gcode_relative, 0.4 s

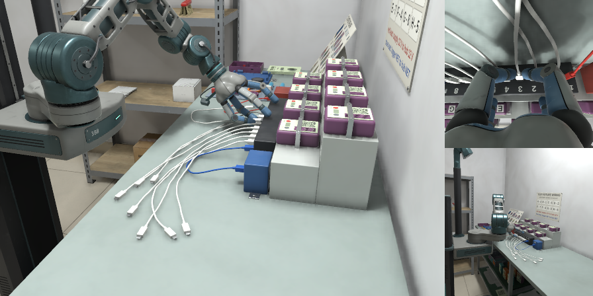R 530 282 853, 70 -1 -72, 53 68 51, 81, tips 0 -19 157, 21 0 156, 0 81 158, -87 0 158. Base. Camera 743 -795 1276, -26 86 -44, 96 28 -1

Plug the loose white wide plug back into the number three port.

G91 G1 X6.8 Y-0.1 Z-0.2 A0.0 B0.0 C0.0 S66.1
